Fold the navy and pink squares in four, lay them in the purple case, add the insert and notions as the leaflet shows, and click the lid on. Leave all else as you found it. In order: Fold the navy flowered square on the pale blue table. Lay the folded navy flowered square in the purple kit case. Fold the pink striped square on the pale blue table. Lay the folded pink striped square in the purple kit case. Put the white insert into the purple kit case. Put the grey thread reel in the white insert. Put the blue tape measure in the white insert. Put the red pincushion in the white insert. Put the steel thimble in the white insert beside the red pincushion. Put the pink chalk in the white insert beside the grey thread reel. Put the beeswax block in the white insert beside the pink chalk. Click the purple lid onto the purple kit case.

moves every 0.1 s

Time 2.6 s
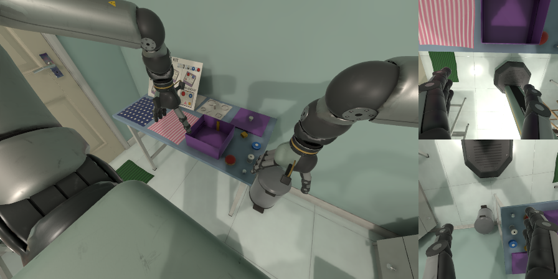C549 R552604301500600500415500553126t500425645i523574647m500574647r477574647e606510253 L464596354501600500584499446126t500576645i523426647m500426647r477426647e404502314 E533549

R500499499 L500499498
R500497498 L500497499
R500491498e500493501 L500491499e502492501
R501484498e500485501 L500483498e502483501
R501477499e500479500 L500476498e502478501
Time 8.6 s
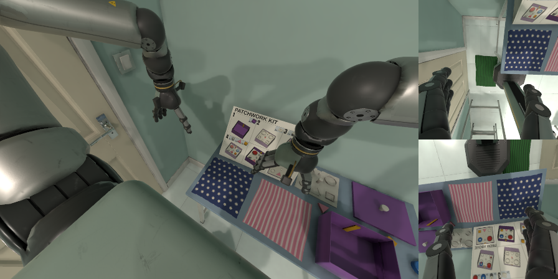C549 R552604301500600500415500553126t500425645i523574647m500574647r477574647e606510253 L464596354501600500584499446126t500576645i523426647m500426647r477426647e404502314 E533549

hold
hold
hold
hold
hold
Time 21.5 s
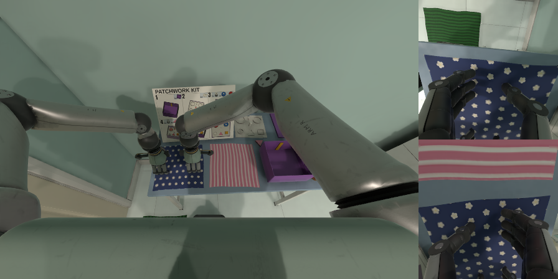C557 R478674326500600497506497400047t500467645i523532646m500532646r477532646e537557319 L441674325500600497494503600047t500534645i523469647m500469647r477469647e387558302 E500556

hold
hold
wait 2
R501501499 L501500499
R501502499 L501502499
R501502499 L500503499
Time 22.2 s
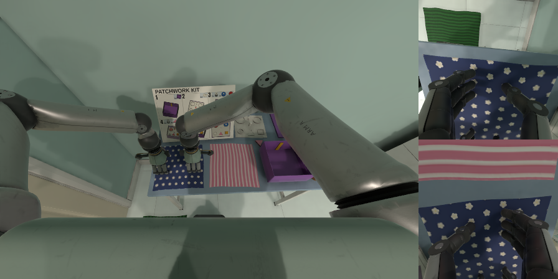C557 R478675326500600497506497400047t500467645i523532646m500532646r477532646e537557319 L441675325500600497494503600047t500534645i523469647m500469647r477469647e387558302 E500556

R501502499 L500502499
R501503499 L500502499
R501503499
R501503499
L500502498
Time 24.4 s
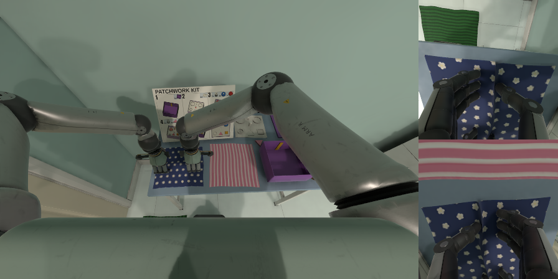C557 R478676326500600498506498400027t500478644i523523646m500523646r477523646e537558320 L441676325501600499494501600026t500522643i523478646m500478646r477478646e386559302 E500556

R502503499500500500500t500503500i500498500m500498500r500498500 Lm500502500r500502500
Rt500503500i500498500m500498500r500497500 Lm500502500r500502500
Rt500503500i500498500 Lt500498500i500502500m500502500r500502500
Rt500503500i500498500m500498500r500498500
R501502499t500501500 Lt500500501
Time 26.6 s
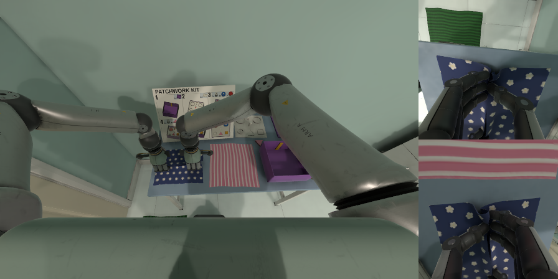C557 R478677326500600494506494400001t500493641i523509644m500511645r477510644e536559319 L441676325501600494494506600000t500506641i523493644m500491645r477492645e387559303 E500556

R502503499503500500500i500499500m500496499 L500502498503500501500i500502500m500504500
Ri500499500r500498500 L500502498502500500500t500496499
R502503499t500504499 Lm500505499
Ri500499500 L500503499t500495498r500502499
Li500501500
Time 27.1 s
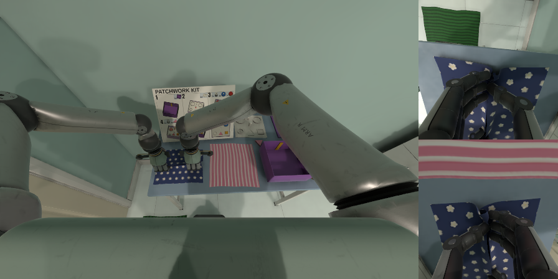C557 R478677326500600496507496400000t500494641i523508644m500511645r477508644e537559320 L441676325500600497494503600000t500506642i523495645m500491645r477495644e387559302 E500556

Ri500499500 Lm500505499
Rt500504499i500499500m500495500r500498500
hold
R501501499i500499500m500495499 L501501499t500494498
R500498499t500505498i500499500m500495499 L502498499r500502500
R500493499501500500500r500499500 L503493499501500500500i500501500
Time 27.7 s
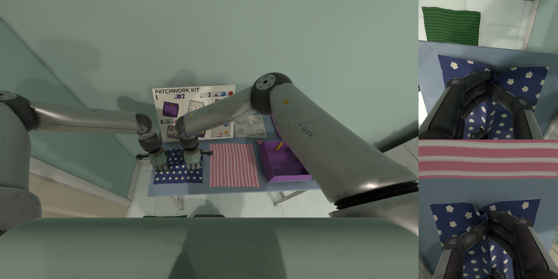C557 R478676326500600496507496400000t500494641i523507644m500511646r477506644e537559319 L441675325500600497494503600000t500504641i523495645m500492646r477496644e387559302 E500556

R500488499502501500500t500505498i500499500r500499500 L503487499i500502499m500505498r500502500
R500482498503501500500t500505498i500498500m500494498r500499500 L502481498502499501500m500507498
R500478498503500500500r500499500 L502478498502499501500t500496499
R501484499502500500500t500505498m500493498r500499500 L501485499t500495498i500501500r500501500
Rr500499500 L501494500501500500500t500505504i500497503m500502500r500497503
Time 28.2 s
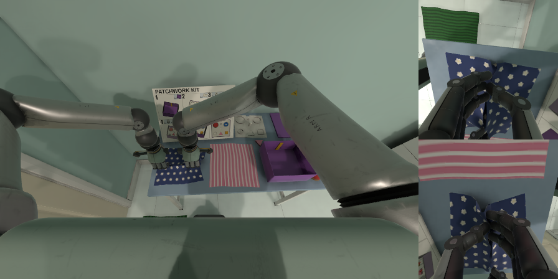C557 R478668326500600501506501400000t500495642i523505644m500511646r477505644e538553320 L442667325500600500493500600000t500504642i523497644m500491647r477497644e385555301 E500556

Rr500499500 Lt500502504i500499503m500505500r500499503
R501500499t500506498i500499500r500499500 Lt500501501i500498501m500504499r500498501
Rm500492498 Lt500493497i500503499m500507497r500504498
R501499499r500499500 Li500504498m500507497r500504498
Rm500491497 Lt500498499i500501500m500505498r500501500
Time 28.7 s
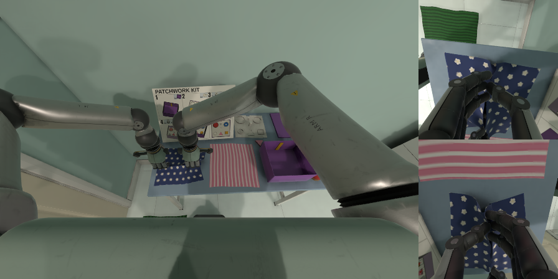C557 R478668326500600500506500400000t500495642i523504644m500511647r477504644e538553320 L442667325500600501493499600000t500505643i523497645m500492647r477498645e385555301 E500556

Ri500499500r500498500 L501499499t500499500
Rt500506498
Ri500499500 Lt500499500m500504499
Ri500499500m500490497
Rt500507497i500498500r500499500
L501503499499500500500t500504500i500494501m500499499r500494501
Rm500489496 L501507499497500500500t500518502i500481502m500487500r500481502
Rt500507497r500499500 L500506499497500500500t500522501i500477501m500478499r500477501
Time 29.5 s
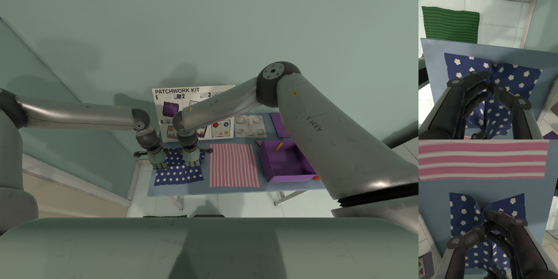C557 R478668326500600500506500400000t500497642i523502644m500512648r477502644e538553320 L442669325500600499493501600003t500510645i523491647m500489647r477491647e386556301 E500556

Lt500526500i500475500m500482499r500475500
Ri500499500m500488496 Lm500485499
Rr500499500 L501499499500500500500
Rt500507496
Rt500508496i500499499 Lt500502500
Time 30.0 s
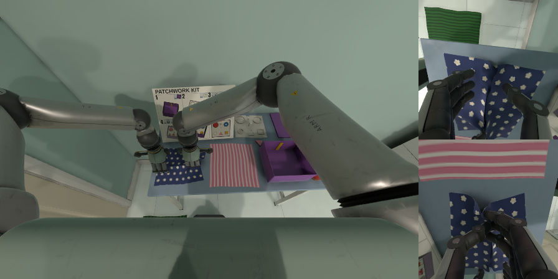C557 R478668326500600500506500400000t500497643i523501645m500512648r477501644e538553320 L442670325500600497493503600050t500535645i523466647m500467647r477467647e386556302 E500556

Lm500499500
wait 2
Rm500487495r500499500
L501503499
Ri500499500 L501508499
L500511499
L500510499
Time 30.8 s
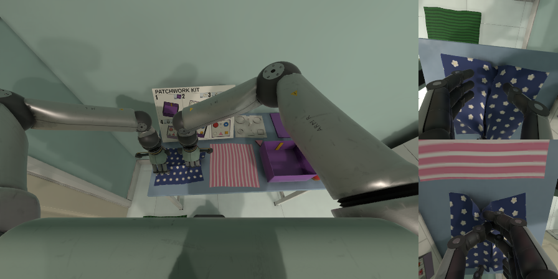C557 R478668326500600500506500400000t500498642i523500644m500512649r477500644e538553320 L442673325500600497493503600051t500536645i523466647m500467647r477466647e387558302 E500556

L501507499
hold
hold
hold
hold
L500500499
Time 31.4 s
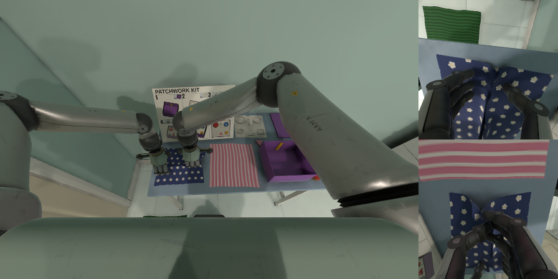C557 R478668326500600500506500400000t500498642i523500644m500512649r477500644e538553320 L442675325500600497493503600051t500536645i523466647m500467647r477466647e387559302 E500556

L500501499
L501502499
L501502499
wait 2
L501502499
hold
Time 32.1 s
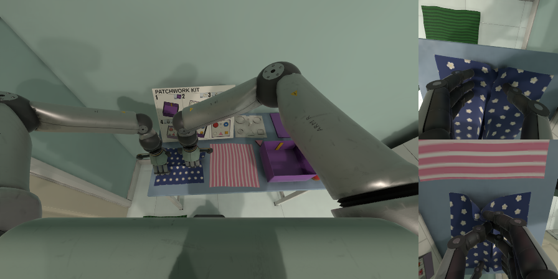C557 R478668326500600500506500400000t500498642i523500644m500512649r477500644e538553320 L442675325500600498493502600050t500535645i523466647m500467647r477466647e387560302 E500556

L501502498500500500500
Li500501500m500501500r500501500
Lt500498500
Lt500495500i500503500m500503500r500503500
L501502498t500493499i500504499m500504499r500504499
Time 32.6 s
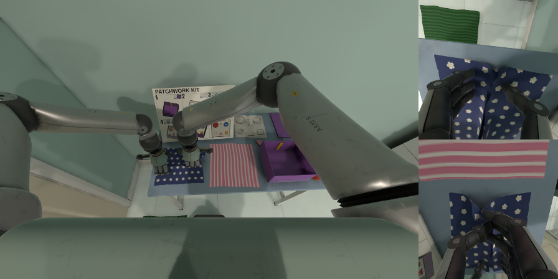C557 R478668326500600500506500400000t500498642i523500644m500512649r477500644e538553320 L442675325500600499493501600047t500533644i523468647m500468647r477468647e387560302 E500556

L501502498500500500500t500493499
Lt500494499i500503499m500503499r500503499
Li500503500m500503500r500503500
L500502498t500496500
hold
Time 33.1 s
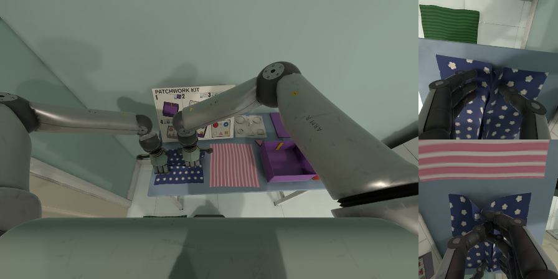C557 R477668326500600500506500400000t500498642i523500644m500512649r477500644e538553320 L442676325500600499493501600036t500527643i523472646m500472646r477472646e387560302 E500556

Lt500499500
Li500501500m500501500r500502500
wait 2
Lt500497500i500502500m500502500r500502500
hold
Li500502500m500502500r500502500
Lt500497500i500503500m500503500r500502500
Lr500502500
Lt500498500r500502500
Lt500498500i500502500m500502500r500503500
Lt500498500i500502500m500502500
hold
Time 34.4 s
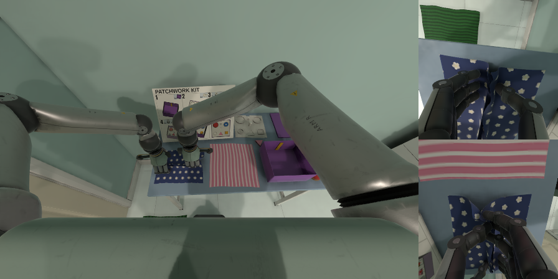C557 R477668326500600500506500400000t500498642i523500644m500512649r477500644e538553320 L442676325500600499493501600025t500521643i523477646m500478646r477478646e387560302 E500556

L501502499t500498500i500502500m500502500r500502500
Lt500498500
Lt500494499i500504500m500504500r500504500
Lt500492498i500505499m500505499r500505499
Li500505499r500505499
Lt500494499i500505500m500504500r500505500
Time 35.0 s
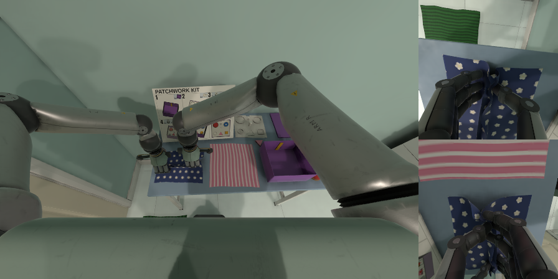C557 R477668326500600500506500400000t500498642i523500644m500512649r477500644e538553320 L442676325500600498493502600013t500514641i523482645m500483645r477483645e387560302 E500556

Lt500496499m500503500
L500502499t500496499i500503500m500503500r500503500
Lt500496500i500503500m500503500r500503500
L500502500500500500500i500503500m500503500r500503500
L501501500499500500500t500497500m500503500r500503500
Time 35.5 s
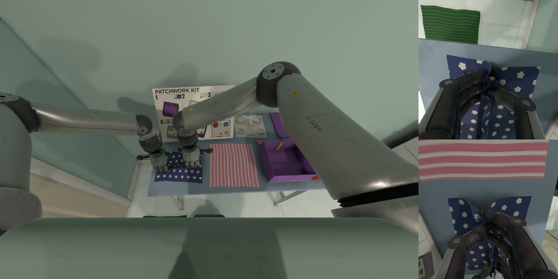C557 R477668326500600500506500400000t500498642i523500644m500512649r477500644e538553320 L442676325500600498493502600003t500509641i523488644m500488644r477488644e387560302 E500556

L501501500498500500500t500497499i500502500m500503500
L501502500498500500500t500497499i500502500m500503500r500502500
L501502500498500500500t500497499i500502500r500502500
hold
L501501499501500501500i500502500m500503500
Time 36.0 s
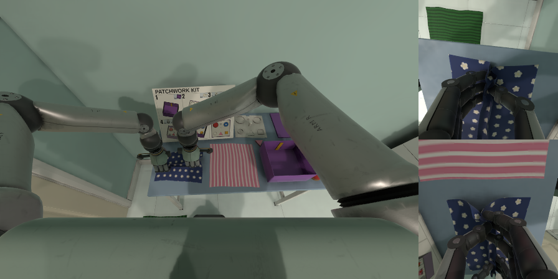C557 R477668326500600500506500400000t500498642i523500644m500512649r477500644e538553320 L442676325501600494493506600000t500507641i523490644m500489644r477491644e388560303 E500556

L500502498503500501500t500497499r500501500
L500502498503500500500
L500502499502499500500r500501500
Lt500496499m500503500
hold
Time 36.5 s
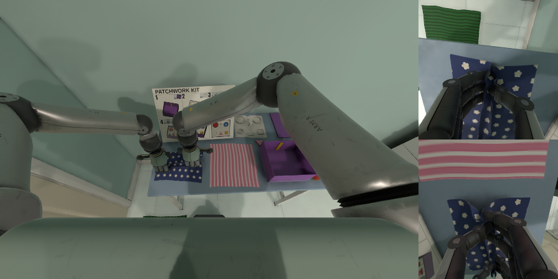C557 R477668326500600500506500400000t500498642i523500644m500512649r477500644e538553320 L442676325500600498493502600000t500507641i523492644m500489644r477491644e387560302 E500556

Lr500501500
L501502499m500504500
R500499499 L501500499i500501501
L501497500i500501500r500502500
R500499498 L501493500501501500500t500495498
R500499498 L501487499i500502500m500505499r500502500
L501482499502501500500t500495498
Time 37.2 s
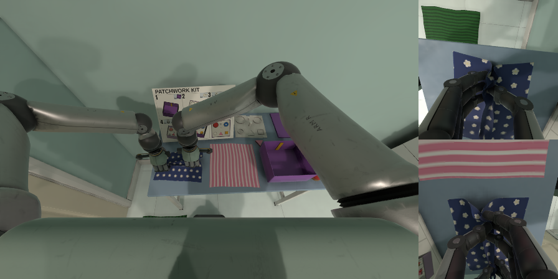C557 R477668325500600500506500400000t500498642i523500644m500512649r477500644e538553319 L442673324500600498494502600000t500506641i523493644m500489646r477493644e386559301 E500556

L501479499m500506498
R501499499 L501483499t500495498r500501500
L501492499501500501500i500501500
Lm500507498r500502500
L501499499500500500500
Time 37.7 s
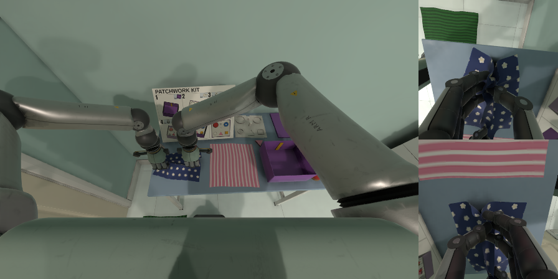C557 R477668326500600500506500400000t500498642i523500644m500512649r477500644e538553320 L442667325499600501494499600000t500506642i523494645m500489646r477494644e385555300 E500556

hold
Lt500494498i500501500
hold
R501492494 L501492495
R502478486 L502479486m500508498r500502500
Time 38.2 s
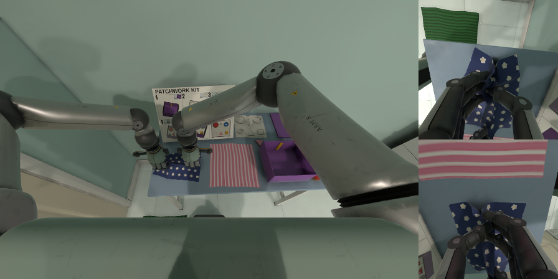C557 R477667325500600500506500400000t500498642i523500644m500512649r477500644e538552320 L442666324500600500494500600000t500506642i523495645m500488647r477495644e384555300 E500556

R502466478 L503466478t500494497i500501499m500509497
R502460474 L504460474
R502460471 L504460472t500493497i500501500e491477491
R502465470 L503465469499500500500
R502475467499500500500 L503474467
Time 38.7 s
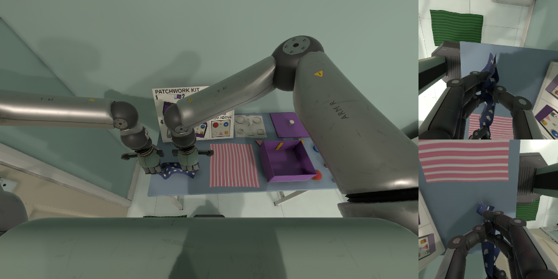C557 R478649313500600501506501400000t500498642i523499644m500512649r477500644e542540320 L443649312500600501494499600000t500505642i523496644m500488647r477496645e378545295 E500556

R502487464e499492499 L503487464i500501500
R502502476 L502501476r500501499
R501514498 L501514498
R501521516 L500521517m500510497
R501522525 L499523525
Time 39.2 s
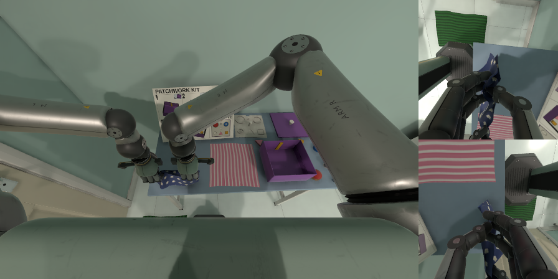C557 R479648304500600500506500400000t500498642i523499644m500512649r477500644e541541321 L443648303500600500494500600000t500505642i523497644m500488647r477497644e378547295 E500556

R500522526 L499522526
R500522526 L498522525r500501500e507509508
R500523525 L498522525e508508509
R500522525 L498522526
R500522526 L498522526
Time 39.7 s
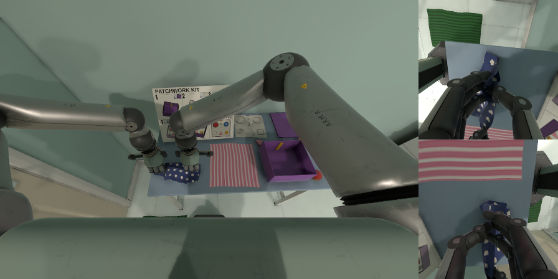C557 R478661318500600499506499400000t500498642i523499644m500512649r477500644e540549320 L442660317500600499494501600000t500505642i523497644m500488647r477497644e382552298 E500556

R501521528 L498520527
R501519527 L498519527
R501517527 L498517527
R500513527 L498514527
R500509525 L498509525
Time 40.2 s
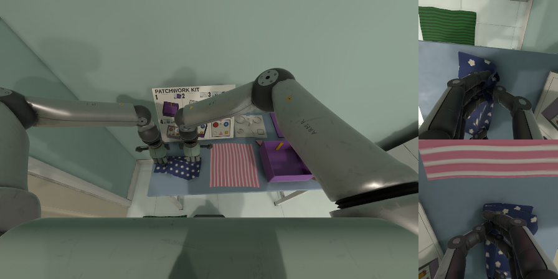C557 R477672335500600500506500400000t500498642i523499644m500512649r477500644e536557319 L441672334500600499494501600000t500505642i523497644m500488647r477497644e388558303 E500556

R501505521t500504498i500502501m500489496r500502500e496512497 L499505521t500495498i500499500m500508497r500499500
R501503515t500494501i500511502m500498497r500510502 L500502516501500501500t500505500i500491501m500500498r500492501
R501501510t500482503i500519503m500507498r500519502 L500500511t500515502i500483502m500492499r500484502
R500499505t500478503i500519502m500511499r500519502 L500499505501500500500t500519502i500482502m500489499r500483502
R501499502i500515501m500512500r500515501 L500498502t500515502m500489500
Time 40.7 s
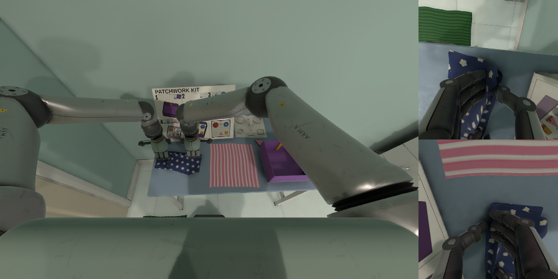C557 R477675343500600500506500400007t500489644i523512646m500514646r477512646e534561318 L440674342500600500494500600009t500513643i523486646m500485646r477487646e391559305 E500556

R501499502i500508500m500507500 L500498501
R501498502 L501498502r500497500
R501498502m500501500 L501499502
L501499501
hold
